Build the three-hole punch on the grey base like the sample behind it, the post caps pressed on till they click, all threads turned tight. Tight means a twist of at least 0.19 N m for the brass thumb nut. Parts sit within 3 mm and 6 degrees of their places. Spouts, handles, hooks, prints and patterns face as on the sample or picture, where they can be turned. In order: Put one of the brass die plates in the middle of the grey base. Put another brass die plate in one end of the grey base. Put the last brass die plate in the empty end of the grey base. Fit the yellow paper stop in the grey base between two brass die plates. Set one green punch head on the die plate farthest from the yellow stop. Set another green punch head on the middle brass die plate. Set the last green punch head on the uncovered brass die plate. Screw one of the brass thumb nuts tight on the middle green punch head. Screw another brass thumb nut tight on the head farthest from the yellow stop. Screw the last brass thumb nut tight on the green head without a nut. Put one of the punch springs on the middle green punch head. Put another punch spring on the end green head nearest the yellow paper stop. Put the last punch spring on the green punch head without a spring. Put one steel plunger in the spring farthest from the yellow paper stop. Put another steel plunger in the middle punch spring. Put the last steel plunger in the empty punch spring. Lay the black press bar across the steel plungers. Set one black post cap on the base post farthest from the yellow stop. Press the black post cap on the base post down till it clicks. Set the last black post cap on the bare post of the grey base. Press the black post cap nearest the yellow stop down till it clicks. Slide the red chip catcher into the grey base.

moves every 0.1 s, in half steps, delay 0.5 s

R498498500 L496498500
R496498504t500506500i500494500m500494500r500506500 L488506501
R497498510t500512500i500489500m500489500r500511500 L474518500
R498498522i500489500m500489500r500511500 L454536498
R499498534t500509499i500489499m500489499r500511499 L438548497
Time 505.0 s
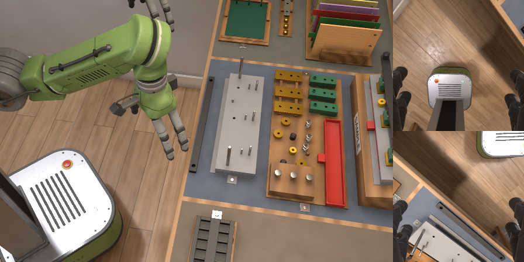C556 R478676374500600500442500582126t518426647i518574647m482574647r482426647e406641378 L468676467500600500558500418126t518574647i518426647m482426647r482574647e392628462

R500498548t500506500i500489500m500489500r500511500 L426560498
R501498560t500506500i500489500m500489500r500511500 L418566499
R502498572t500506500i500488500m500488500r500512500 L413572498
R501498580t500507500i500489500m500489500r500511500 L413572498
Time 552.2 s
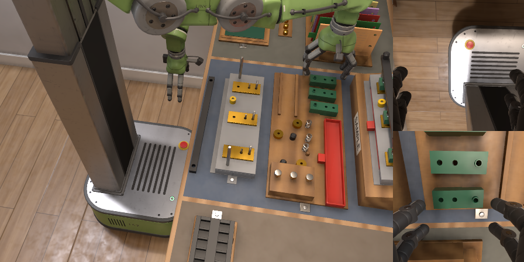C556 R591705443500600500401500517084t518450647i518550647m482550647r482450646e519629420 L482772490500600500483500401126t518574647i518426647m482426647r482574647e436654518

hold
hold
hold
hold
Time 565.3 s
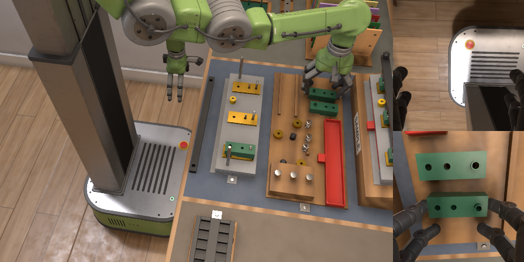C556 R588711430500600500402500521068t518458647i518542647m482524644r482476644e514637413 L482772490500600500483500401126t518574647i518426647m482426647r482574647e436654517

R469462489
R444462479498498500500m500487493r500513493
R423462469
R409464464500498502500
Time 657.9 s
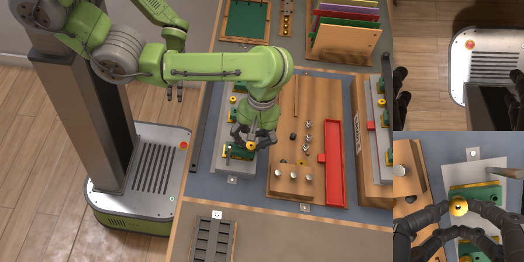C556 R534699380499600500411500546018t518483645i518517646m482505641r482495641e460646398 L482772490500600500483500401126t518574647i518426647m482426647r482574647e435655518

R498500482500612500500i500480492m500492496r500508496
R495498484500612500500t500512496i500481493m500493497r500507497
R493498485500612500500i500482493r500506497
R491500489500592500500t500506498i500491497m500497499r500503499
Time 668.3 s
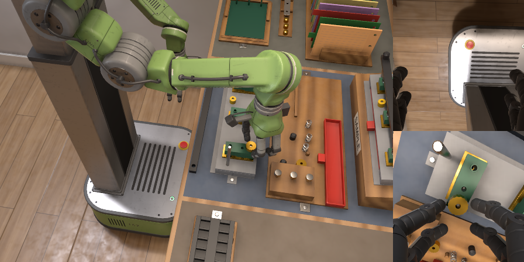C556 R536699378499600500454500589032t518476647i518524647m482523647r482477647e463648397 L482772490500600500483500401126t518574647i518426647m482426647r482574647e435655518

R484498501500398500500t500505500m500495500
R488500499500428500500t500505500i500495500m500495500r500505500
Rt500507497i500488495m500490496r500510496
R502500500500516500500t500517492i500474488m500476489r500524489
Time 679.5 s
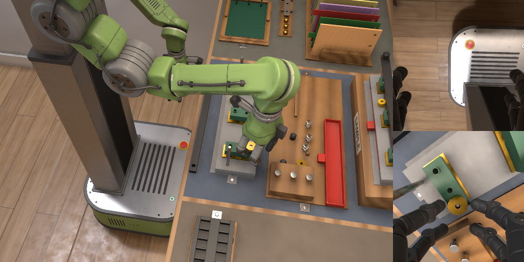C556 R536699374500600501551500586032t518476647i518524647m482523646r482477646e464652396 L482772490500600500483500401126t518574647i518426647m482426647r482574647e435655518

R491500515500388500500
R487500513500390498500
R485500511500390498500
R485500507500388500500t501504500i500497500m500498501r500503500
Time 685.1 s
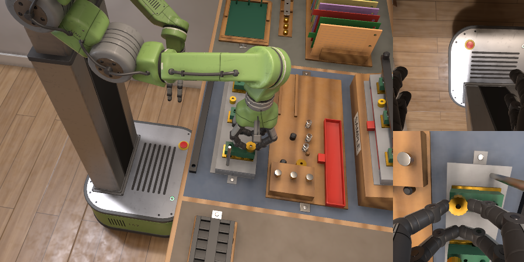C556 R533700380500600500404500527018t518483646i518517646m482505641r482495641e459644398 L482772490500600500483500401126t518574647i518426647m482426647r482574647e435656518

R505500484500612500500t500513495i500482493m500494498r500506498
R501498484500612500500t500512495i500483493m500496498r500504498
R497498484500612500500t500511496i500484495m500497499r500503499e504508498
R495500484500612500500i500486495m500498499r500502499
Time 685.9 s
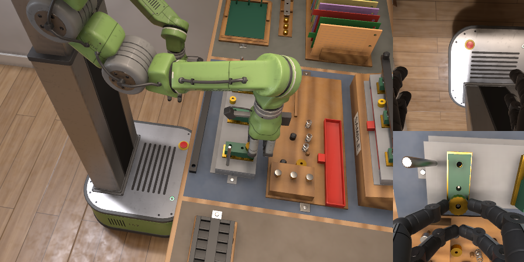C556 R536699375500600500530500595019t518483647i518518646m482506642r482494643e464651396 L482772490500600500483500401126t518574647i518426647m482426647r482574647e435655518

Rt500499500i500502500m500502500r500498500
Rt500498499i500502499m500503500r500497500
Rt500495500i500505500m500508501r500492501
Rt500495500i500504500m500511503r500489503
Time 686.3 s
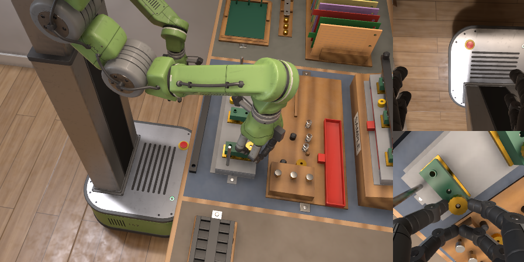C556 R535699372500600501577500564021t518481647i518519647m482507643r482493643e464653396 L482772490500600500483500401126t518574647i518426647m482426647r482574647e435655518

Rt500498500i500502500m500511503r500489503
R500498500500496500500m500509503r500491503
R502498504500472500500
R505500508500442500500
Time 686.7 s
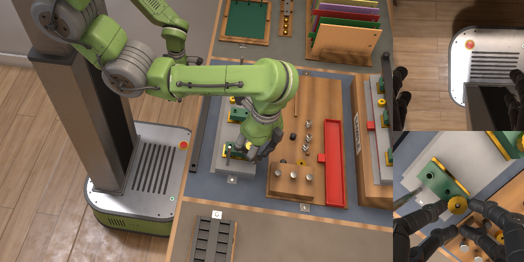C556 R535700372500600501579500562027t518478646i518521646m482510643r482490643e464653396 L482772490500600500483500401126t518574647i518426647m482426647r482574647e435655518

R507500511500412500500m500502500r500498500
R507498513498394500500
R503500516498384500500m500501500
R500500518500382500500
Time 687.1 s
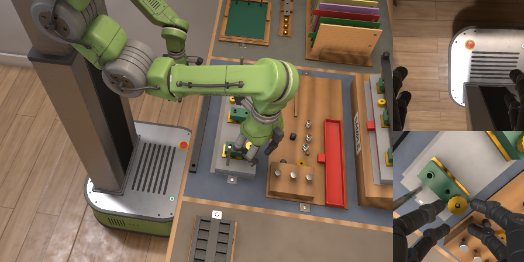C556 R535699373500600501574500568031t518476646i518523646m482522646r482479646e464653396 L482772490500600500483500401126t518574647i518426647m482426647r482574647e435655518

R498500518500382500500
R494500519500382500500t500502500i500498500m500498500r500502500e486478505 Le500502500
R489500515500382500500t500505500i500496500m500496500r500504500
R487498511500388500500
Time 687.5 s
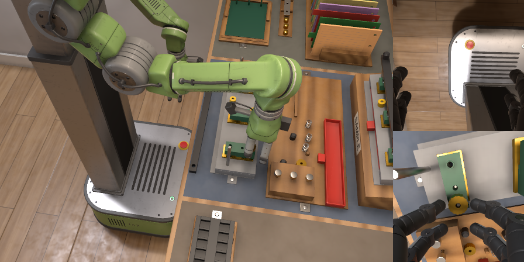C556 R536699375499600500512500599031t518476646i518523646m482523646r482477646e464650396 L482772490500600500483500401126t518574647i518426647m482426647r482574647e435655518

R489498509500418500500t500505500i500496500m500496500r500504500
R494500505500456500500t500504500i500496500m500496500r500504500
R500500500500506500500t500501500i500499500m500499500r500501500
R506500495500550500500t500511495i500484494m500485494r500515494
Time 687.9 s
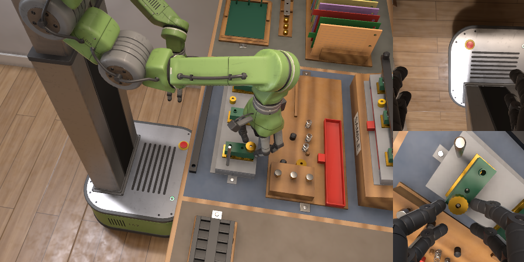C556 R535700379500600499433500574028t518478646i518522646m482522646r482478646e461646397 L482772490500600500483500401126t518574647i518426647m482426647r482574647e435656518

R509500491500588500500t500521490i500470486m500472486r500528486
R511500487500608500500t501525488i500466482m500469483r500531483
R509498483500616500500t501522490i500469484m500481490r500519490
R504498482500618500500i500470485m500483491r500517491
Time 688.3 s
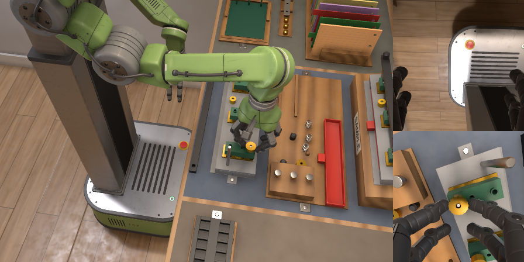C556 R534699380500600499412500547022t518481647i518520647m482518646r482482646e460645398 L482772490500600500483500401126t518574647i518426647m482426647r482574647e435656518

R500498482500618500500t500520491i500472487m500486493r500514493
R496498482500620500500t500518492i500474488m500487494r500513494
R492498483500620500500t500517493i500476489m500489495r500511495
R491498485500612500500t500513495i500482493m500492496r500508496
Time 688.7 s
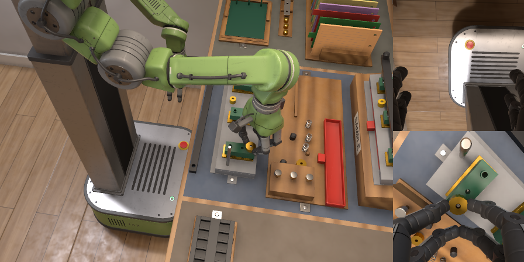C556 R536700378499600500464500593018t518483646i518517646m482505641r482495641e463648397 L482772490500600500483500401126t518574647i518426647m482426647r482574647e435656518

R491498491500582500500t500504499i500493498m500497499r500503499
R494498497500550500500t500499500i500501500m500500499r500500499e496502500
R498500498500522500500m500501500r500499500
Rt500499500i500502500m500501500r500499500
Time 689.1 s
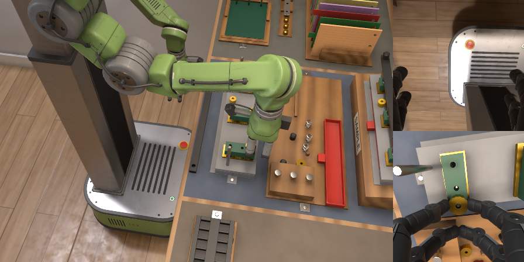C556 R536700374499600500547500589018t518483646i518517646m482506642r482495642e464652396 L482772490500600500483500401126t518574647i518426647m482426647r482574647e435656518

Rt500498500i500502500m500502500r500498500
Rt500496500i500504500m500504500r500496500
Rt500496499i500503500
Rt500498500m500508502r500492502
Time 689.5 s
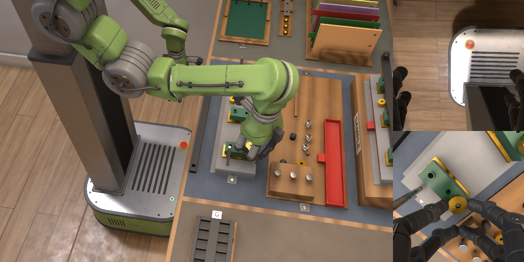C556 R535699372500600501579500562022t518481647i518519646m482507642r482493642e464653396 L482772490500600500483500401126t518574647i518426647m482426647r482574647e435655518

R498498500500496500500m500509503r500490503
R502498504500472500500m500510503r500490503
R505500508500446500500i500501500m500508503r500492503
R507500511500418500500
R507500513500398500500m500503501r500497501
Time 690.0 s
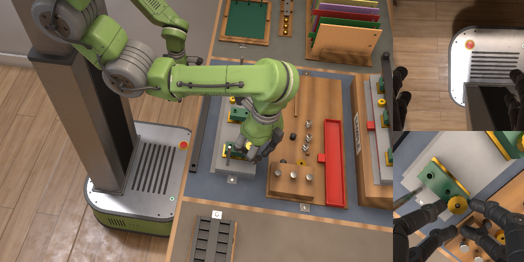C556 R535700372500600501579500562029t518477646i518522646m482511642r482490642e464653396 L482772490500600500483500401126t518574647i518426647m482426647r482574647e435655518

R505500516500388500500
R502500518500386500500
R497498516500386498500
R493498517500386498500e484480505 Le500502500
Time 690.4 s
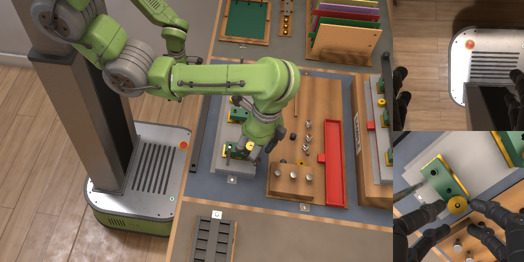C556 R535700373499600501560500580030t518477647i518523646m482521646r482479646e464652396 L482772490500600500483500401126t518574647i518426647m482426647r482574647e435655518

R489500515500388500500m500501500e484478505 Le500504500
R487500513500388500500
R487498511500388500500
R485500507500392500500t500503500i500498500m500498500r500502500
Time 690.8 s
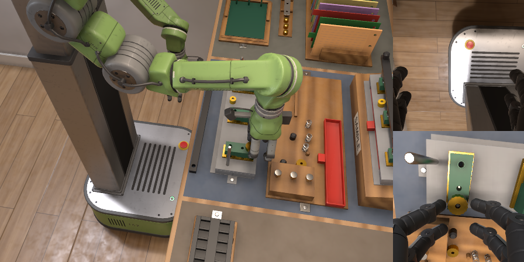C556 R537700377499600500484500599031t518477647i518524646m482523646r482477646e463649397 L482772490500600500483500401126t518574647i518426647m482426647r482574647e435655518

R488500505500420500500t500505500i500496500m500496500r500504500
R492500503500454500500t500505500
R498500500500480500500t500505500i500496500m500496500r500504500
Rt501500500i500496500m500496500r500504500
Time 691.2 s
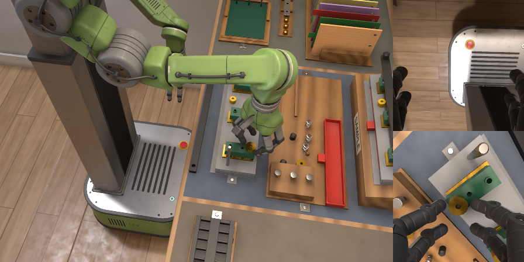C556 R534699380500600500418500557031t518477647i518524646m482524646r482477646e460645398 L482772490500600500483500401126t518574647i518426647m482426647r482574647e435656518

Ri500501500m500496500r500504500
R498500500500500500500t500499500m500496501r500504501
Rm500496501r500504501
Rm500495500r500505500
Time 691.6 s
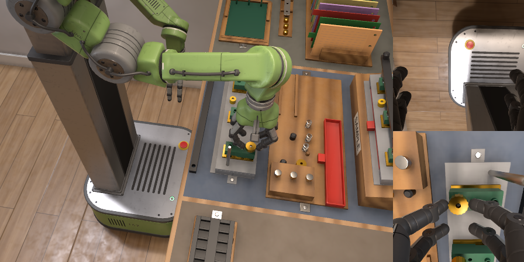C556 R532699381500600499401500511024t518481647i518520646m482520646r482480646e458644398 L482772490500600500483500401126t518574647i518426647m482426647r482574647e435656518

Rt500501500i500499500m500497500r500503500
Rt500513495i500483494m500484492r500516492
Rt500524489i500468485m500470483r500530483
Rt500531483i500459476m500463474r500537474
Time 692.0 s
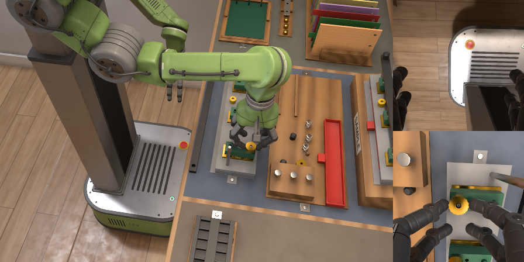C556 R532700381500600499400500509024t519481647i518521647m482516647r482484647e458644398 L482772490500600500483500401126t518574647i518426647m482426647r482574647e435656518

Rm500469478r500531478
Rm500469479
Rt500529485
hold
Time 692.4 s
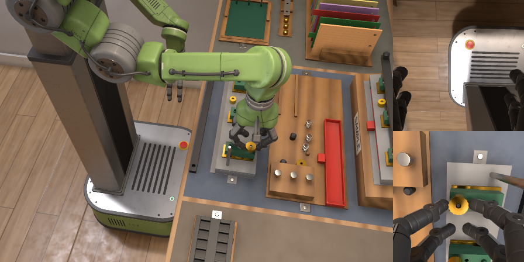C556 R532700381500600499400500509020t518482646i518519646m482507644r482494644e458644398 L482772490500600500483500401126t518574647i518426647m482426647r482574647e435656518

hold
R500498502500512500500
R504498500500534500500
R506498499500552500500
R508498497500564500500
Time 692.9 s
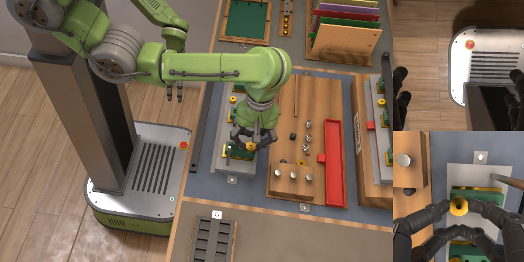C556 R532700380500600499400500509018t519484646i518518646m482505643r482495643e458644398 L482772490500600500483500401126t518574647i518426647m482426647r482574647e435656518

R508498495500568500500t501526487i500464480m500472482r500528482
R508498495500570500500t501528485i500461477m500469479r500531479
R507498493500570500500
R505498492500570500500
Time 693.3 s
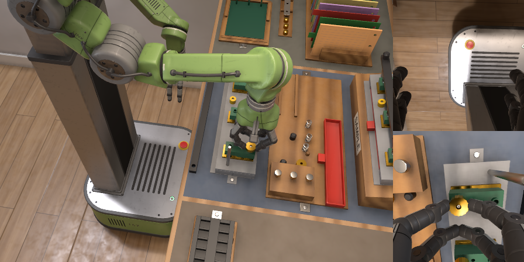C556 R533700380499600500404500529018t518484646i518518646m482505643r482495643e459645398 L482772490500600500483500401126t518574647i518426647m482426647r482574647e435656518

R505498492498570500500
R505498492498570500500
R503498490500572500500
R501498490500572500500
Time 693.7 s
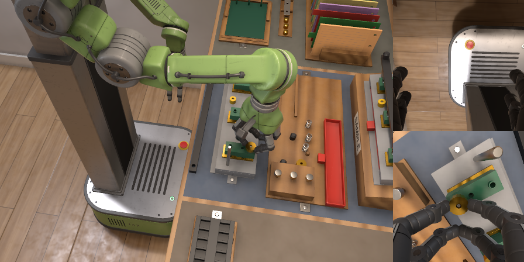C556 R535700379499600500429499571017t517484646i518517646m482505643r482496643e462647397 L482772490500600500483500401126t518574647i518426647m482426647r482574647e435656518

R499498490500570500500e504504498
R499498490500568500500e502502498
R497498490500570500500
R495498490500570500500
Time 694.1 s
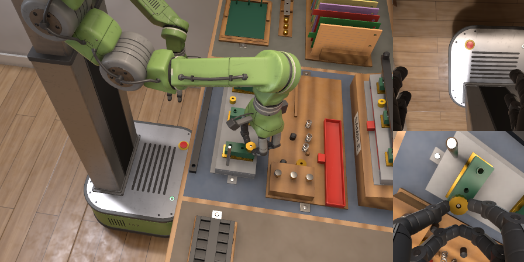C556 R536700377499600500471500596017t518484646i518517646m482505643r482496643e463649397 L482772490500600500483500401126t518574647i518426647m482426647r482574647e435656518

R495498492500570500500
R495498492500570500500
R493498493500566500500
R494498495500562500500
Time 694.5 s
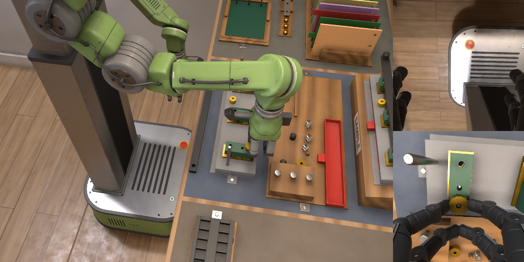C556 R536700375499600500520500598017t518484646i518517646m482505643r482496643e464650396 L482772490500600500483500401126t518574647i518426647m482426647r482574647e435656518

R496498496500546500500i499461477
R498498498500524500500i499461477
Ri499461477
R500498502i498461477
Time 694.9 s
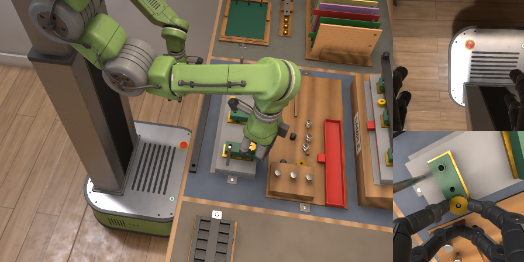C556 R535700373500600501564500577017t517484646i518517646m482505643r482496643e464652396 L482772490500600500483500401126t518574647i518426647m482426647r482574647e435656518

Ri498461477
Rt501515494i499478491m500483491r500517491
Rt501500500i500499500m500499500r500501500
Rt500499500i500501500m500501500r500499500
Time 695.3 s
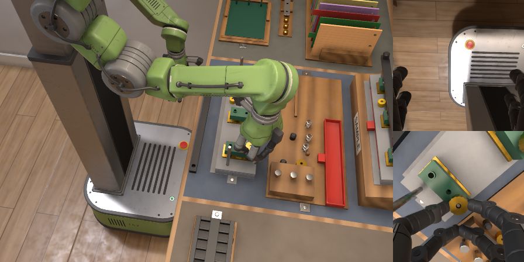C556 R535700372500600501578500563017t517484646i518517646m482505643r482496643e464653396 L482772490500600500483500401126t518574647i518426647m482426647r482574647e435656518

Rt500499500i500502500m500501500r500499500
Rt500499499m500501499r500499499
Rt500499499i500502499m500502499r500498499
Rt501495499i500506500m500511501r500488501
Rt501494500m500513502r500486502
Ri500503501m500512503r500487503
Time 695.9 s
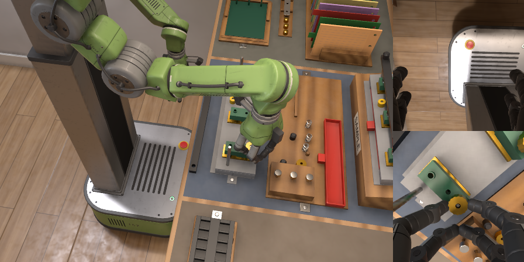C556 R535700372500600501578500562022t517481647i518519646m482507644r482493644e464653396 L482772490500600500483500401126t518574647i518426647m482426647r482574647e435656518

Rt501500501i500500501m500508502r500492502
hold
hold
hold
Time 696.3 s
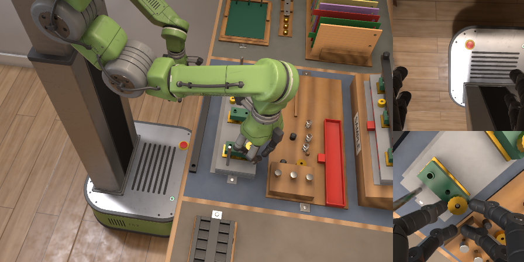C556 R535700373500600501578500562031t518476646i518523646m482515644r482485644e464653396 L482772490500600500483500401126t518574647i518426647m482426647r482574647e435656518

Rm500501500
Rr500499500
R500498502500486500500
R504498504500462500500
R507500507500436500500
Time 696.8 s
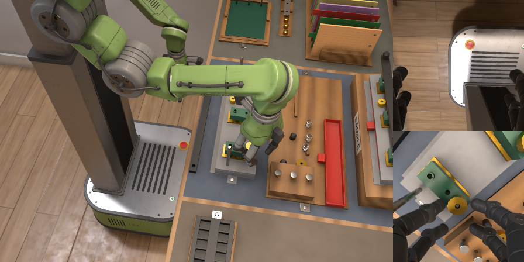C556 R535700372500600501579500562031t519476647i518524647m482523646r482477646e464653396 L482772490500600500483500401126t518574647i518426647m482426647r482574647e435656518

R507500511500414500500
R505500512500416500500t500505500i500495500m500496500r500504500
R503498508500442500500
R500500504500470500500t500505500i500495500m500496500r500504500
Rt500505500i500495500m500496500r500504500
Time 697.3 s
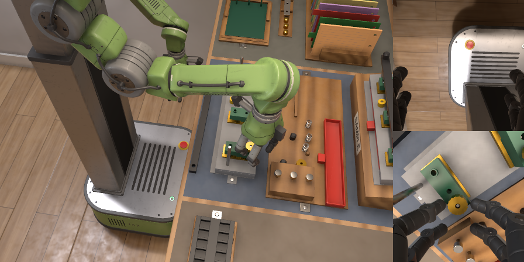C556 R536699373500600501561500579031t519476647i518524647m482523646r482477646e464652396 L482772490500600500483500401126t518574647i518426647m482426647r482574647e435656518

Rt500501500i500495500m500496500r500504500
Ri500499500m500496501r500504501
Rt500499499i500500499m500496500r500504500
Rm500495500r500505500
